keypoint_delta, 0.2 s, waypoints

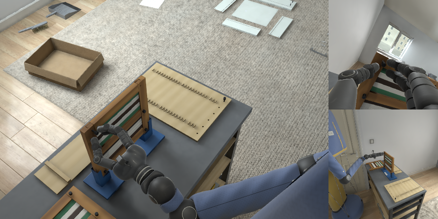R -220 863 622, -73 -4 68, 64 -41 65, 17, tips 0 -22 177, 15 18 178, -15 17 178. Base. Camera 1189, -2 76 65, 100 2 0

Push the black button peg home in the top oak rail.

R508501494503497504497501498t500502500i500501500m500500500 B500500500
